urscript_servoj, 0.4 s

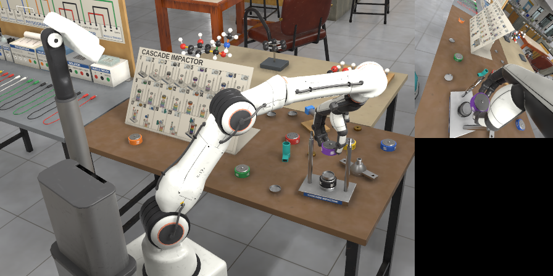R joints 25 31 65 -1 108 -133, 645 -152 194, -3 -6 -100, 32 95 -6, 49, tips 21 31 177, 34 101 178, 9 101 178, -15 60 80, -31 60 72. Torso joints 374. Base. Camera -578 -875 1083, 59 62 -52, 69 -72 -7
servoj([0.4431, 0.5430, 1.1321, -0.0260, 1.8843, -2.3269])
rq_move(164)
set_thumb([0.021, 0.031, 0.177])
set_index([0.034, 0.101, 0.178])
set_middle([0.009, 0.101, 0.178])
set_ring([-0.015, 0.060, 0.080])
set_little([-0.031, 0.060, 0.072])
set_torso([0.374])
set_base([0.000, 0.000, 0.0000])

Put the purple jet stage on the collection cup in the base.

servoj([0.4415, 0.5628, 1.2687, 0.0640, 1.7035, -2.3279])
rq_move(191)
set_thumb([0.022, 0.044, 0.174])
set_index([0.033, 0.094, 0.177])
set_middle([0.009, 0.095, 0.176])
set_ring([-0.015, 0.061, 0.079])
set_little([-0.031, 0.059, 0.073])
